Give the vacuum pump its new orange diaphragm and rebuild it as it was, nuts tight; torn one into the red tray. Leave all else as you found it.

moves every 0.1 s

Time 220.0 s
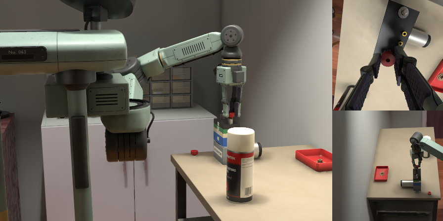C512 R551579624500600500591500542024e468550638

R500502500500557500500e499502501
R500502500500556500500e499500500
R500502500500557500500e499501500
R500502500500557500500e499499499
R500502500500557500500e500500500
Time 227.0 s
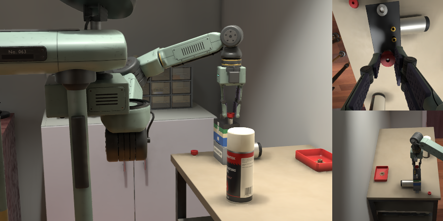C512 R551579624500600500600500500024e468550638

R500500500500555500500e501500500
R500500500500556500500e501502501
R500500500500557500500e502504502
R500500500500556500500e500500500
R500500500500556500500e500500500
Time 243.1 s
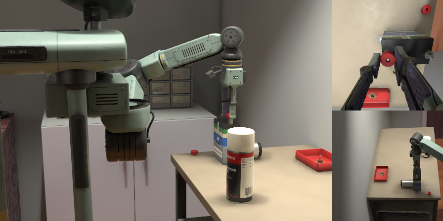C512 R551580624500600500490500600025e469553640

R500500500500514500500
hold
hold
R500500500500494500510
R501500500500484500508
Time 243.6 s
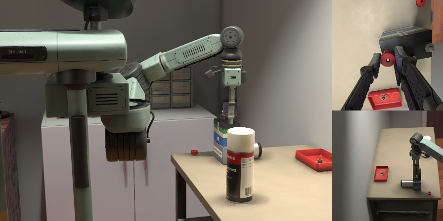C512 R551580624500600500498500600025e470554640

R500500500500471500500e493486494
R500500500500461500500
R500500500500456500500
R500500500500453500500e497493497
R500500500500453500500e499500500
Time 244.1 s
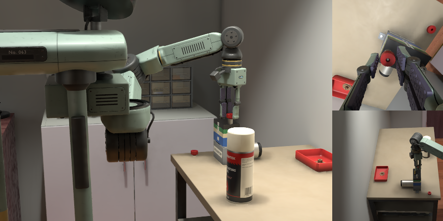C512 R551580624500600500435500576032e467548637

R500500500500455500500e500500500
R500500500500454500500e500500500
R500500500500455500500e500500500
R500500500500454500500e501501501
R500500500500457500500e500498499
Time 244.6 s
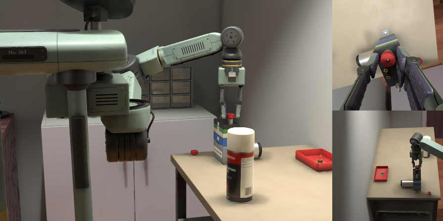C512 R551580624500600500400500503032e467548637

R500500500500473500500
R500500500500490500500
R500499500500498500500
R500500500
R500500500500502500468
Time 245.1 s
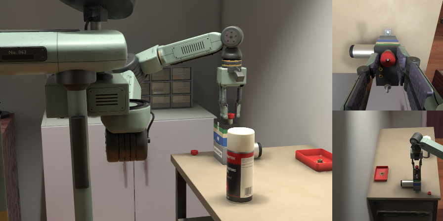C512 R551580624500600500402500478032e466547637

R500500500500508500500
R500500500500516500500
R500500500500523500500
R500500500500527500500
R500500500500529500500e502503502
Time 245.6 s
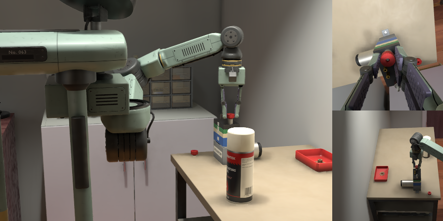C512 R551580624500600500401500514025e468551638

R500500500500528500500e498496499
R500500500500518500500
hold
hold
hold
R500500500500501500515
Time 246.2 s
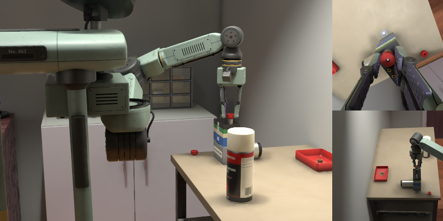C512 R551580624500600500406500534024e468550638

hold
hold
hold
hold
hold
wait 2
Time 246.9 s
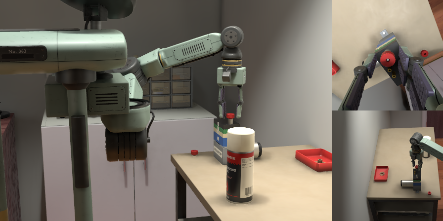C512 R551580624500600500406500535039e468550638

R500495500500499500500
R499489501500498500500
R494481505500495500500
R487478511500492500500e492495497
R475485522500489500500e479499498
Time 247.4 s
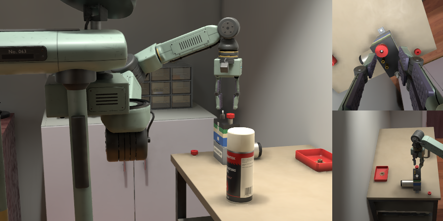C512 R548572628500600500404500526039e466547637

R466495531500488500500e465499496
R461501535500489500500e460502495
R461503534500489500500e462504494
R463509533500487500500e464502492
R467517530501486501500e466502491
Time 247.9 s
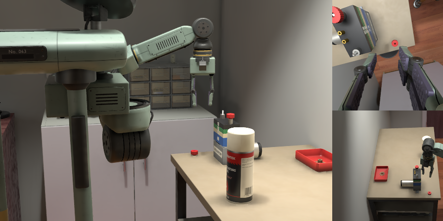C512 R528574645501600499400501504039e447549634

R477532520501486501500e472505492
R490544509500486500500e480511497
R497548503500487500500e486515501
R500544500500489500500
R500539500500492500500
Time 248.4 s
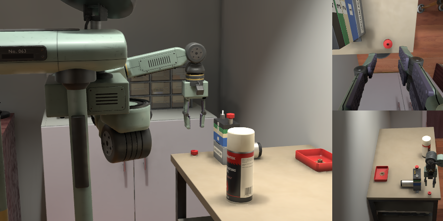C512 R523596649500600500402500481039e437555633

R500533500500496500500
R500526500
R500522500
R500514500
R500509500
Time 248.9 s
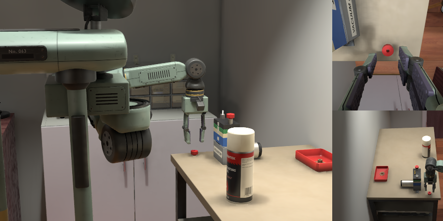C512 R523608649500600500402500479039e435561634

hold
hold
hold
R500506499
R500512499
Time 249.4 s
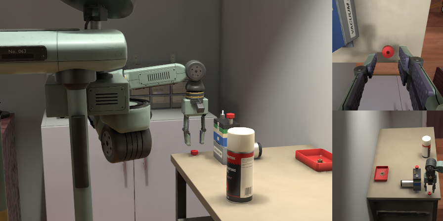C512 R523609649500600500402500479039e435562634

R500518500
R500521500
R500518499
R500512500
R500505500
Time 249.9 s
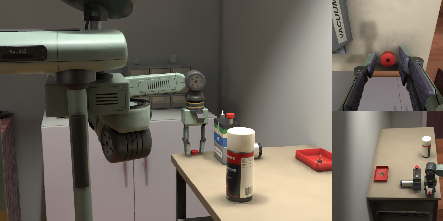C512 R523618649500600500402500479039e434566635

hold
hold
R500500500500499500461
hold
hold
hold
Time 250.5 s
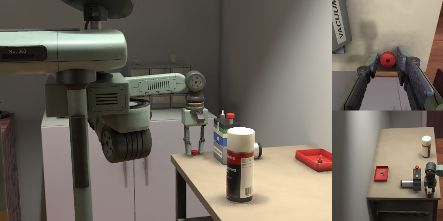C512 R523618649500600500402500478028e434566635

hold
hold
hold
hold
hold
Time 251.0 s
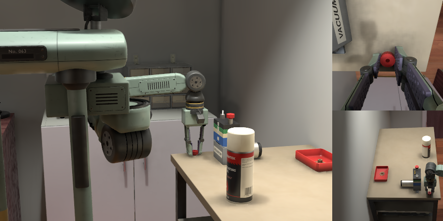C512 R523618649500600500402500478025e434566635

hold
R500494500
R500486500
R500474500
R500463500500499500500
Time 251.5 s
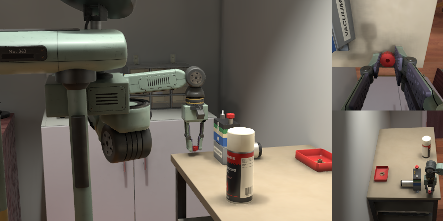C512 R523613649500600500402500478024e435564635

R500457500500493500500
R500458500500485500500
R500464500500470501500
R500473500500457501500e503478492
R500477500500450500500e503487495
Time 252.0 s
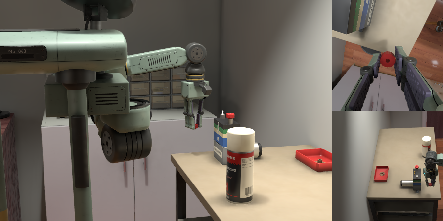C512 R523593649500600500419500441024e437551631

R500478501500449500500e503494499
R500478500500449500500e506498502
R500478500500448500500e506499502
R500478500500448500500e506500502
R501478500500449500500e508498502
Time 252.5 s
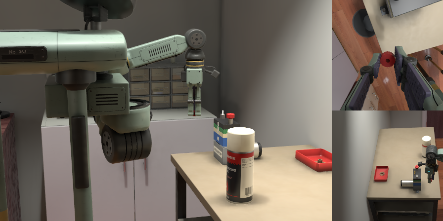C512 R523581649500600500499500400024e439549631

R503480500500448500500e511499504
R505483499500449501500e511499504
R509487498500449500500e514500505
R512490497500449500500e514497503
R515493496500449500500e516498504
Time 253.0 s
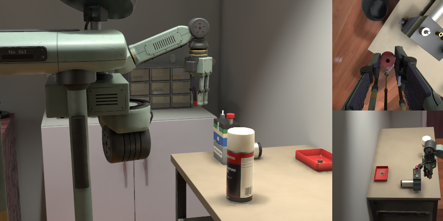C512 R527573648500600500580500440024e446549633

R517495496500448500500e518499505
R520498495500448500500e520499505
R522500495500448500500e520498504
R523500495500449500500e521500504
R522500495500450500500e521500504
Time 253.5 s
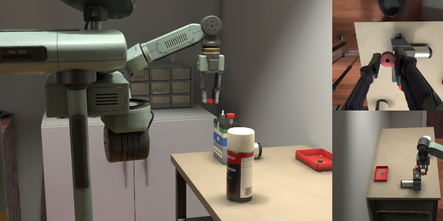C512 R537571646500600500596500529024e456548636

R521500495500450500500e520500503
R520501495500453500500e518500502
R515503496500459499500e513501502
R511504497501465499500e508502502
R506506499500472500500e503501501
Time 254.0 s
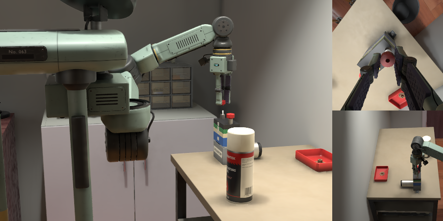C512 R546572644500600500548500588024e464548637

R503507499500478500500
R501507500500487500500
R500505500500494500500
R500503500500498500500
R500501500500499500500
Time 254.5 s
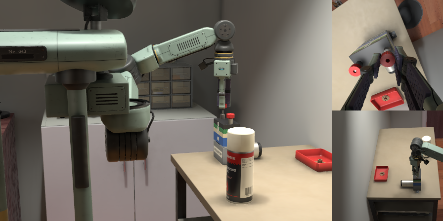C512 R547575643500600500527500596024e463548637

hold
hold
R500501500
R500503500
R500506500
R499508500
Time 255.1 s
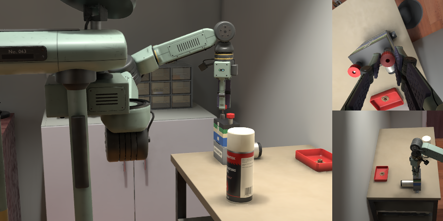C512 R547576643500600500526500596024e463548637

R500508500
R500507500e496497498
hold
hold
R500502500500508500500
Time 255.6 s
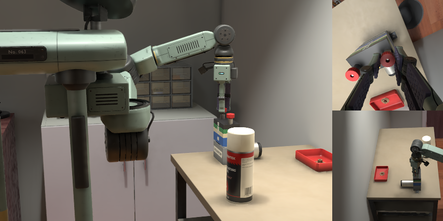C512 R547579643500600500526500596024e462548637

R500502500500518500500
R500502500500534500500e501502501
R500502500500548500500e501502501
R500502500500554500500
R500502500500556500500e501505502
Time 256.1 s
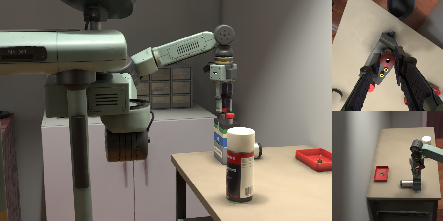C512 R547579643500600500579500562024e463550638

R500502500500557500500
R500502500500558500500e499499500
R500502500500557500500
R500502500500556500500e498497499
R500502500500556500500
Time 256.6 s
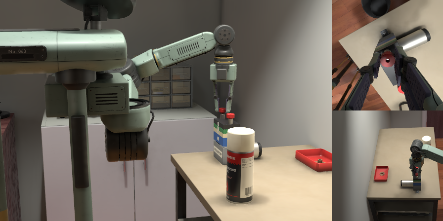C512 R547579643500600500597500475024e463550638

R499502500500557500500e498499499
R500502500500558500500e500501500
R499502500500556500500e499498499
R499502500500556500500e501502501
R499502500500556500500e499500500
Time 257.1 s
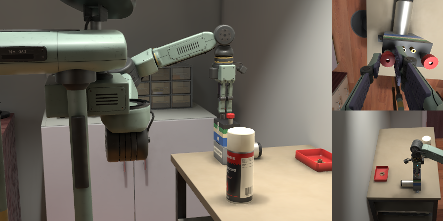C512 R547579643501600500520500402024e463550638

R499502500500557500500e501502501
R499502500500556500500e500500500
R499502500500557500500e500500500
R499502500500557500500e499499500
R500502500500556500500e500502501
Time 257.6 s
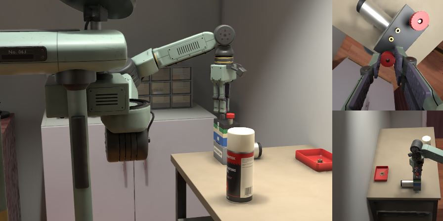C512 R547579643500600500427500432024e463550638

R500502501501557500500e499500500
R500502501501557500500e499501500
R500502501500556500500e498499499
R500502501500556500500e499501500
R500502500500556500500e500504502
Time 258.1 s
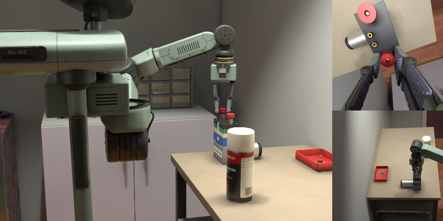C512 R547579643500600500404500527024e463550638

R500502500500556500500e500502501
R500502500500557500500
R500502500500556500500e504513505
R500502500500553500500e500503501
R500502500500535500500
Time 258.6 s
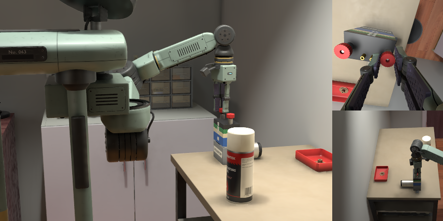C512 R547579643500600500469500595024e464553639

Re498497499
hold
hold
R501502500499493500510
R501502500499482500508
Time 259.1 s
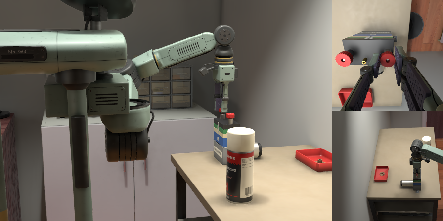C512 R547579643500600500477500597024e463551639

R501502500500466500500
R500500500500453500500
R500499500500446500500e497494497
R500499501500444500500e500501500
R501500500500443500500e500502501
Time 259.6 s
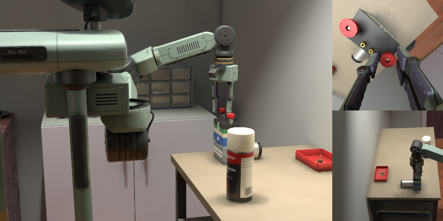C512 R547579643500600500413500550033e462548637

R500500500500444500500e499501500
R499500500500444500500e499501500
R500500501500444500500e499501500
R500499500500444500500e500501501
R500500500500444500500e500501501
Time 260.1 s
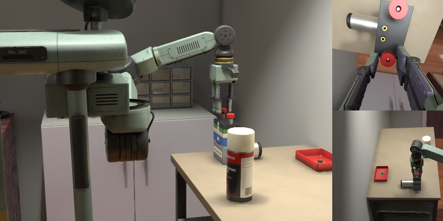C512 R547579643500600500408500462033e462549637

R500500500500443500500e499500500
R500500500500444500500e499498499
R500500500500444500500e499499499
R500500500500443500500e499500500
R500500500500444500500e500500500
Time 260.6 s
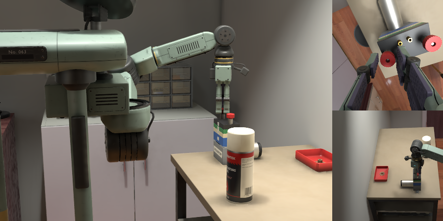C512 R547579643500600500484500401033e462548637

R499500500500445500500e500500500
R499500500500445500500e500500500
R500500500500443500500e500500500
R500500500500444500500e500500500
R500500500500444500500e500500500
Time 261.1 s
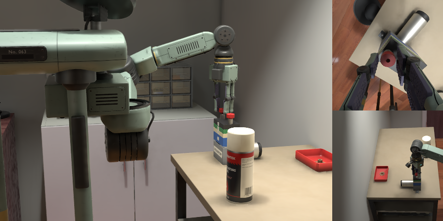C512 R547579643500600500582500442033e462548637

R500499500500443500500e500500500
R500500500500444500500e501500500
R500500500500444500500e501500500
R500500500500445500500e500500500
R500500499500445500500e500500500
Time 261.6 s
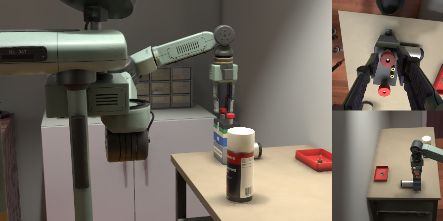C512 R547579643500600500592500540033e462548637

R500500499500444500500e501500500
R500500500500443500500e501500500
R500499500500447500500e501501501
R500500500500467500500
R500500500500488500500
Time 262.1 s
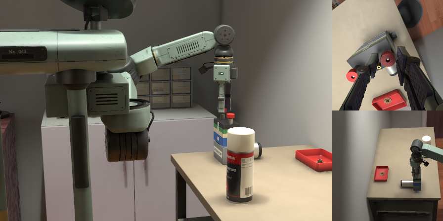C512 R547579643500600500527500596033e462548637

hold
hold
R500500500500508500467
R501500500500518500500e501501500
R501500500500534500500e501501500
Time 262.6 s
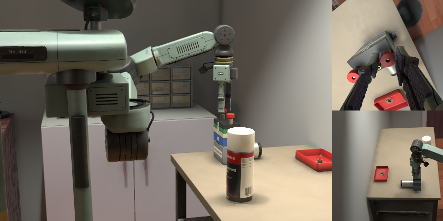C512 R547579643500600500537500593026e462548637

R500500500500547500500
R500500500500554500500e502506503
R500500500500555500500e501503502
R500500500500556500500e499499500
R500500500500557500500e500500500
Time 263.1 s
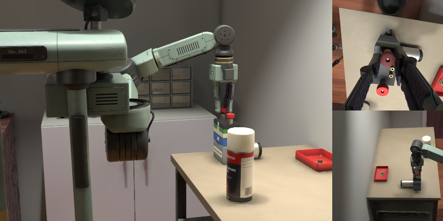C512 R547579643500600500597500525024e463550638

R500500500500556500500e500499499
R500500500500555500500e500500500
R500500500500556500500e502504502
R500500500500556500500e501501501
R500500500500557500500e500501500
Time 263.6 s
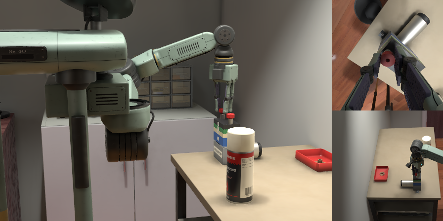C512 R547579643500600500572500431024e463551638

R500500500500556500500e499498499
R500500500500556500500e500500500
R500500500500556500500e499498499
R500500500500556500500e500501500
R500500500500557500500e500500500
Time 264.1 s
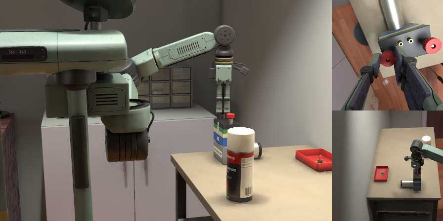C512 R547579643500600500480500402024e463550638

R500500500500557500500e500501501
R500500500500556500500e499498499
R500500500500556500500e500500500
R500500500500556500500e499498499
R500500500500556500500
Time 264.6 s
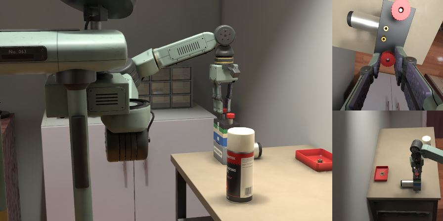C512 R547579643500600500406500467024e463550638

R500500500500556500500e500501500
R500500500500555500500e500501500
R500500500500556500500e497496498
R500500500500556500500e500502501
R500500500500556500500e500502501
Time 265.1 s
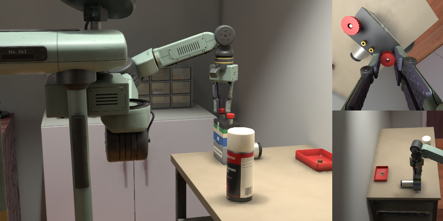C512 R547579643500600500422500562024e463551638

R500500500500556500500e500502501
R500500500500553500500
R500500500500534500500
hold
R500500500500502500500
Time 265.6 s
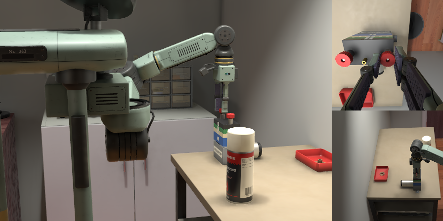C512 R547579643500600500481500598024e464553639

hold
hold
R500500500499492500510
R500500500499482500508
R500500500500466500500e494487494
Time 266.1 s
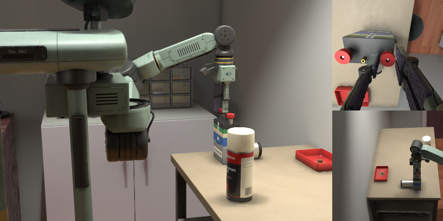C512 R547579643500600500474500597029e464553639

R500500500500452500500
R500500500500446500500e496491496
R500500500500444500500e500500500
R500500500500444500500e500502501
R500500500500444500500e500501500
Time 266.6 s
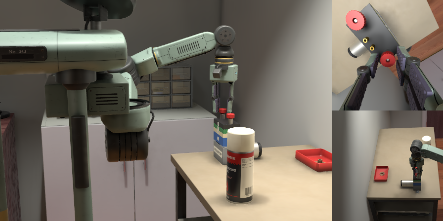C512 R547579643500600500405500532032e463549637

R500500500500443500500e500500500
R500500501500444500500e500500500
R500500501500444500500e499498499
R500500500500444500500e499498499
R500500500500444500500e499498499
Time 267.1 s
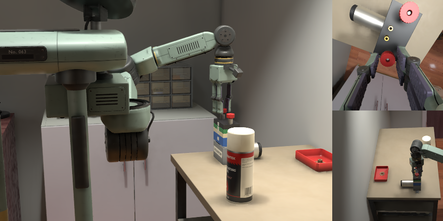C512 R547579643500600500424500436032e462548637

R500500500500445500500e500499500
R500500500500444500500e500500500
R500500500500444500500e500501500
R500500500500444500500e500501500
R500500500500443500500e500500500
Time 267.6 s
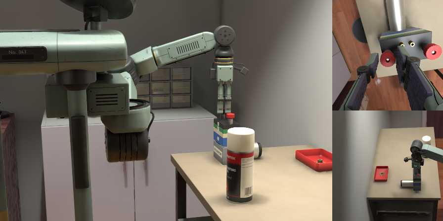C512 R547579643500600500504500400032e462548637

R500500500500444500500e500500500
R500500500500445500500e500500500
R500500500500444500500e500500500
R500500500500443500500e500500500
R499500500500444500500e500500500
